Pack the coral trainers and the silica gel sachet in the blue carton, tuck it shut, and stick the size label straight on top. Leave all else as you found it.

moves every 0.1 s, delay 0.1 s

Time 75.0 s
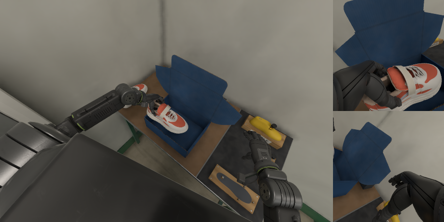C558 R576634293508589545515454588080t513490603i518589604m503590605r489590602l476588586e560618180 L492645343533591474438500421056t513497605i518430605m503428605r490427602l477428592e407604287 E525557

hold
hold
hold
hold
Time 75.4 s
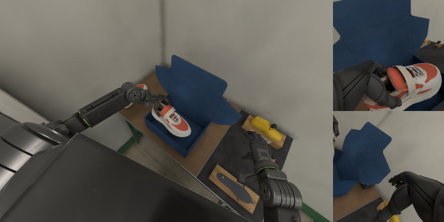C558 R576634293508589545515454588080t513490603i518589604m503590605r489590602l476588586e560618180 L495645342531591472432500426056t513497605i518430605m503428605r490427602l477428592e409604289 E525557

L500499499
hold
L501499498
L501499498
L501499498
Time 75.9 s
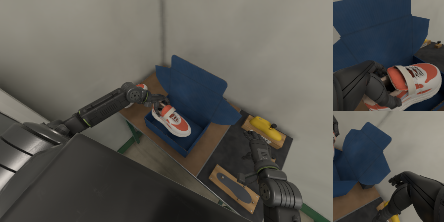C558 R576634293508589545515454588080t513490603i518589604m503590605r489590602l476588586e560618180 L495645342531591472433500426056t513497605i518430605m503428605r490427602l477428592e409604289 E525557

hold
hold
L499515498
L498531497
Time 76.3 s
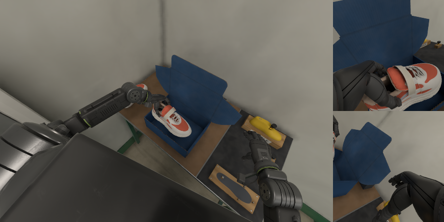C558 R576634293508589545515454588080t513490603i518589604m503590605r489590602l476588586e560618180 L496646342531591472433500426056t513497605i518430605m503428605r490427602l477428592e409604289 E525557

L498542496
L499543497
L499542498
L500540499
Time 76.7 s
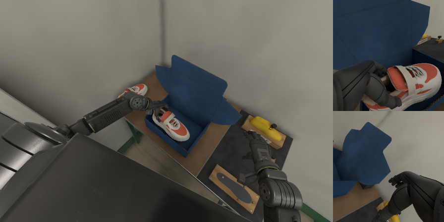C558 R576634293508589545515454588080t513490603i518589604m503590605r489590602l476588586e560618180 L495662342532590471432500426056t513497605i518430605m503428605r490427602l477428592e413608286 E525557

L500538499
L500536499
L500532499
L500528498t499477498m501505500r500503500l499502500
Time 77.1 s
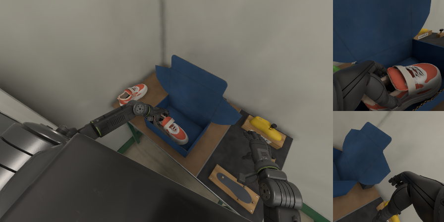C558 R576634293508589545515454588080t513490603i518589604m503590605r489590602l476588586e560618180 L495674341532590471432500426055t513497605i518430605m503428605r490427602l477428592e417611285 E525557

L499521499
L500515499
L499508499l499504501
hold
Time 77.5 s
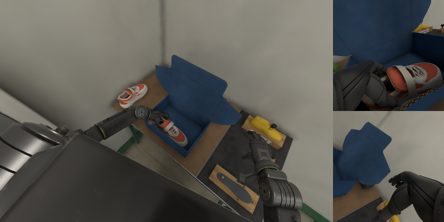C558 R576634293508589545515454588080t513490603i518589604m503590605r489590602l476588586e560618180 L495681342532591472433500426056t513497605i518430605m504428605r490427602l476428591e421614285 E525557

L500501499
hold
hold
L500499499
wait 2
Ll500502500
hold
L500499499
Ll500503501
hold
Lt499479498
Lt499490500i500505500m500502500r500501500l500502500
Lt500501500i500499500m500499500r500499500l500500499
Ll500499500
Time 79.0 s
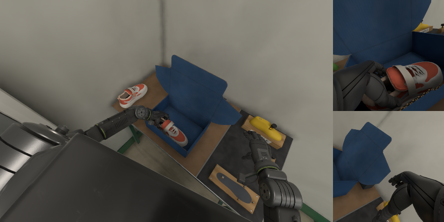C558 R576634293508589545515454588080t513490603i518589604m503590605r489590602l476588586e560618180 L495681342531591472433500426057t513498604i518430605m504428605r490427602l476429592e421614285 E525557

Lt500501500i500498500m500498500r500498500l500497500
Lt500501500i500498500m500498500r500497500l500498500
Lt500502500i500497500m500496500r500496500l500496500
Lt499508500i500488500m500490500r500491500l500489496
